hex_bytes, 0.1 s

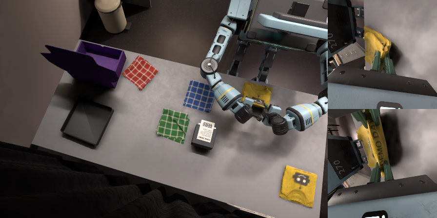R 436 1290 443, 37 73 58, -24 68 -70, 11. L 533 1289 408, 3 72 70, -25 68 -69, 11. Base. Camera 2142, -4 95 30, 100 4 0

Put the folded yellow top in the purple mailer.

8077B37CC7AB8097E6F267EF7AB7C578D807814F38800800800
